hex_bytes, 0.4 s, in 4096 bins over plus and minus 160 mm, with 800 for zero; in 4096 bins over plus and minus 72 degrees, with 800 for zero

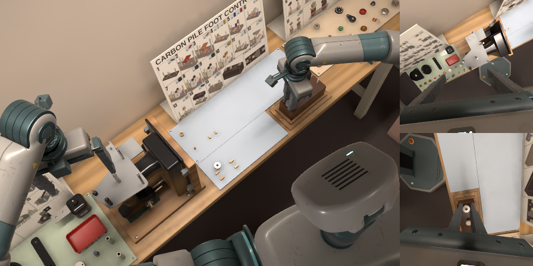R 183 1185 674, 0 100 0, -36 0 93, 22. L -338 860 321, 0 100 0, 94 0 33, 128. Base. Camera 1260, -8 90 44, 100 9 0

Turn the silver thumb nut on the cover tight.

8008008008007FF503B6C800800800800800800000800800800
